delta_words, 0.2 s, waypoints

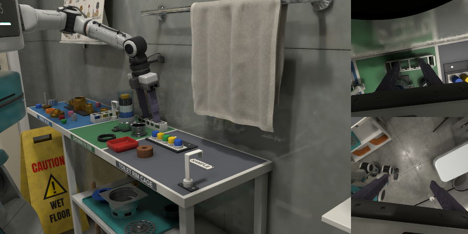R -256 39 372, 0 100 0, 1 0 -100, 128. L -99 318 1196, 14 98 10, 59 0 -81, 60. Base. Camera 352, -1 26 97, 100 4 0

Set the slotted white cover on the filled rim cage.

L right 0 close 7 B500500500
